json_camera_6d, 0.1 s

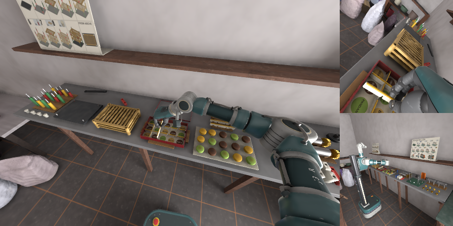R -49 68 613, -8 65 76, -97 -23 10, 0, tips 15 41 124, 24 54 125, 6 55 125, -10 42 56, -22 42 51. Base. Head 9 46. Camera 542, 0 -70 -72
{"arm": {"position": [-0.049, 0.068, 0.613], "rotation": [-0.243, 0.727, -0.642, -0.967, -0.233, 0.102], "gripper": 0.000, "thumb": [0.015, 0.041, 0.124], "index": [0.024, 0.054, 0.125], "middle": [0.006, 0.055, 0.125], "ring": [-0.010, 0.042, 0.056], "little": [-0.022, 0.042, 0.051]}, "base": [0.000, 0.000, 0.000], "head": [0.149, 0.798]}

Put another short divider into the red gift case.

{"arm": {"position": [-0.049, 0.067, 0.614], "rotation": [-0.251, 0.729, -0.637, -0.965, -0.237, 0.110], "gripper": 0.000, "thumb": [0.016, 0.053, 0.120], "index": [0.023, 0.048, 0.123], "middle": [0.005, 0.049, 0.122], "ring": [-0.011, 0.043, 0.056], "little": [-0.022, 0.042, 0.051]}, "base": [0.000, 0.000, 0.000], "head": [0.148, 0.798]}
